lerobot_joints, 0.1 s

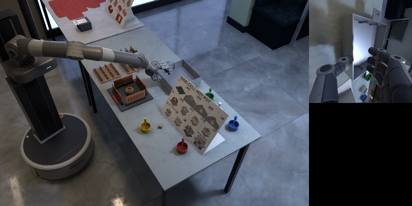R joints -25 79 47 58 -49 21 -19, 604 701 918, 19 68 -71, 19 69 70, 40, tips 0 -33 176, 30 30 178, 0 30 178, -30 31 178. Torso joints 845. Base. Camera 1610 -412 2199, -48 49 -73, 71 70 0
{"j1.pos": -24.9, "j2.pos": 78.7, "j3.pos": 46.9, "j4.pos": 58.5, "j5.pos": -48.7, "j6.pos": 20.6, "j7.pos": -18.8, "grip.pos": 26, "thumb_x.pos": 0.0, "thumb_y.pos": -32.9, "thumb_z.pos": 176.1, "index_x.pos": 30.3, "index_y.pos": 30.5, "index_z.pos": 178.4, "middle_x.pos": 0.0, "middle_y.pos": 30.3, "middle_z.pos": 177.8, "ring_x.pos": -30.3, "ring_y.pos": 30.7, "ring_z.pos": 178.2, "t1.pos": 844.5, "forward.pos": 0.0, "left.pos": 0.0, "turn_left.pos": 0.0}

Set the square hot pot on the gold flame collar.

{"j1.pos": -25.3, "j2.pos": 79.5, "j3.pos": 46.7, "j4.pos": 57.8, "j5.pos": -48.7, "j6.pos": 19.9, "j7.pos": -18.7, "grip.pos": 26, "thumb_x.pos": 0.0, "thumb_y.pos": -33.2, "thumb_z.pos": 176.0, "index_x.pos": 30.3, "index_y.pos": 30.6, "index_z.pos": 178.4, "middle_x.pos": 0.0, "middle_y.pos": 30.4, "middle_z.pos": 177.8, "ring_x.pos": -30.3, "ring_y.pos": 30.8, "ring_z.pos": 178.1, "t1.pos": 844.4, "forward.pos": 0.0, "left.pos": 0.0, "turn_left.pos": 0.0}
